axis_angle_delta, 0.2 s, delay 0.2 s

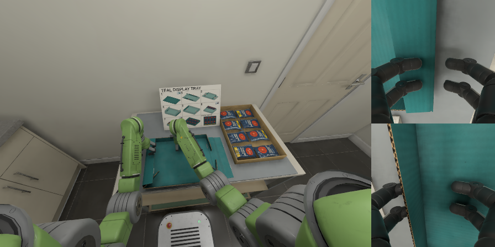R 558 -7 17, 25 0 -97, -97 -1 -25, 49, tips 18 -33 133, 18 32 131, -18 32 131, -18 -32 131. L 477 195 62, 1 0 -100, -1 100 0, 31, tips 19 24 131, 18 -23 130, -18 -24 131, -18 24 130. Base. Camera 105 -7 741, 65 -6 -76, -9 -100 0

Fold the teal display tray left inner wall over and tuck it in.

right position: -0.2 -0.1 -1.3; rotation: -0.22 -0.97 -0.10 0.7; gripper: 5.6; thumb: 0.1 0.0 0.0; index: 0.0 0.6 0.5; middle: 0.0 0.6 0.4; ring: 0.0 0.6 -0.3
left position: -0.1 0.0 -1.1; rotation: 0.51 0.83 0.24 0.6; gripper: 3.5; index: 0.0 -0.3 0.2; middle: 0.0 -0.6 0.3; ring: 0.0 0.0 0.0
base: 0.0 0.0 0.0
